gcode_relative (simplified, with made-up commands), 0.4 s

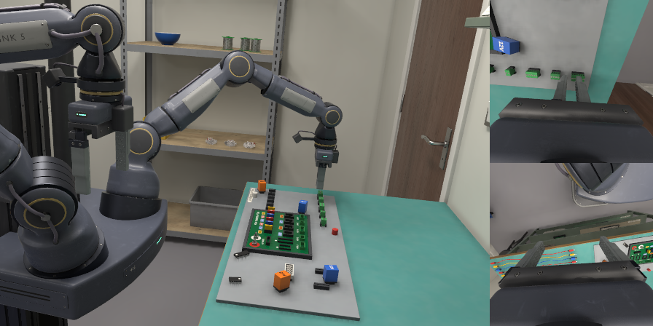R 220 -260 282, 0 0 -100, 0 100 0, 110. L 548 463 62, 0 -1 -100, -11 99 -1, 16. Base. Camera 571 -862 526, -19 93 -30, 97 22 7

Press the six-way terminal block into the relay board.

T1 G91 G1 X-0.2 Y0.4 Z0.1
T2 G91 G1 X4.7 Y14.2 Z-5.3
